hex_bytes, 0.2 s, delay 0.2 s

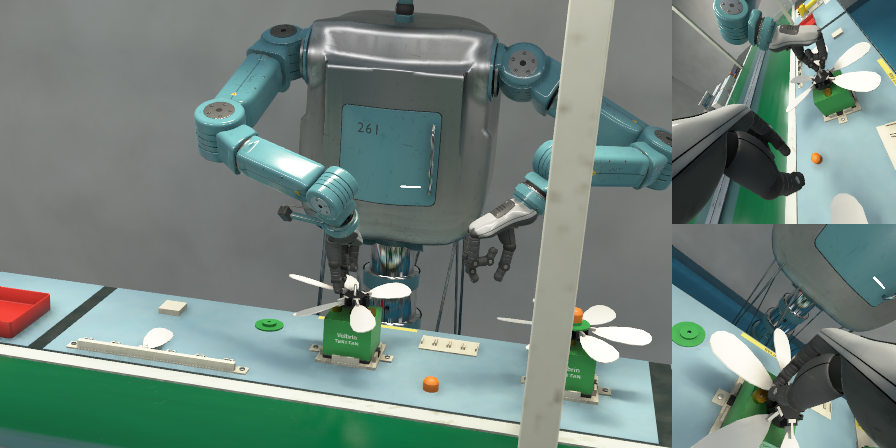R 38 676 1719, -3 100 -5, 40 6 91, 0, tips 15 39 125, 16 54 126, 7 44 65. L 285 607 1617, 0 100 -1, 97 0 25, 16, tips 15 -25 124, 16 -68 125, 7 -44 74. Base. Camera 810, 1 31 95, 100 -5 0

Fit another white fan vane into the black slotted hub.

80B8068178017BD808FFF800800800800800800800800800800800800800800800D81800800800800800800800800800800800800
